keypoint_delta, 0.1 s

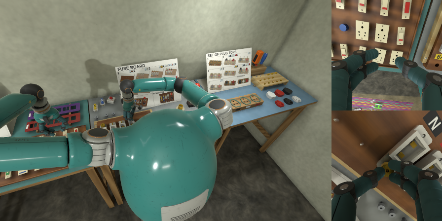R -163 784 683, 0 100 0, -34 0 -94, 4, tips 0 -11 145, 12 10 147, -12 11 146. L -477 683 491, 0 100 1, 90 0 43, 25, tips 0 22 145, 12 -21 146, -12 -21 146. Base. Camera 856, 4 72 69, 100 -6 0

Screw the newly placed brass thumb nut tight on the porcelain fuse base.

R499503503500500497503500506t500500500i500500500m500499501 L499500501505501502497501498t500500500i500500500m500500500 B500500500
